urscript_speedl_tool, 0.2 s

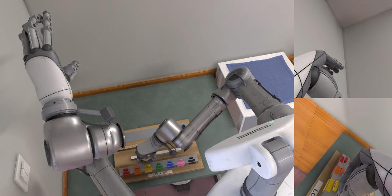R -87 1171 622, 0 100 0, -99 0 -16, 0, tips 18 43 122, 20 56 123, 7 47 74, -11 44 66. L -213 383 493, -4 17 98, 37 92 -14, 104, tips 9 10 133, 25 -112 135, 6 -113 135, -11 -113 131. Base. Camera 1235, -6 76 65, 100 8 0

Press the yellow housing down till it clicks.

speedl(in_tool([0.008, 0.004, 0.017, 0.00, 0.00, 0.00]), a=5) # right
rq_move(255) # right
set_thumb([0.000, 0.000, 0.000]) # right
set_index([0.000, 0.000, 0.000]) # right
set_middle([0.000, 0.000, 0.000]) # right
set_ring([0.000, 0.005, -0.004]) # right
speedl(in_tool([0.000, 0.000, 0.000, 0.00, 0.00, 0.00]), a=5) # left
rq_move(0) # left
set_thumb([0.000, 0.000, 0.000]) # left
set_index([0.000, 0.000, 0.000]) # left
set_middle([0.000, 0.000, 0.000]) # left
set_ring([0.000, 0.000, 0.000]) # left
set_base([0.000, 0.000, 0.00])
